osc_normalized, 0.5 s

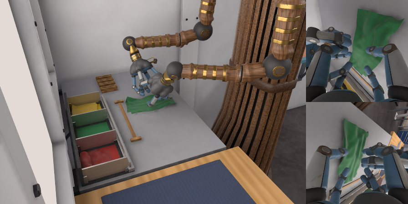R 453 -187 69, -18 64 -75, 53 71 47, 80, tips 0 -50 179, 49 0 179, 0 49 178, -49 0 179. L 464 -135 69, 18 -63 -75, -83 32 -46, 80, tips 0 50 179, 50 0 179, 0 -50 178, -50 0 179. Base. Camera 867 998 794, -29 -79 -54, -94 35 -2

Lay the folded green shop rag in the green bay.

[0.003, 0.007, -0.028, 0.026, 0.003, -0.047, 0.23, 0.000, 0.011, -0.003, -0.011, 0.000, 0.004, 0.000, -0.008, 0.000, 0.010, 0.000, 0.001, 0.014, -0.013, -0.025, -0.025, 0.003, -0.039, 0.22, 0.000, -0.012, 0.000, -0.011, 0.000, 0.003, 0.000, 0.005, 0.000, 0.019, 0.000, 0.000, 0.000, 0.000, 0.000]
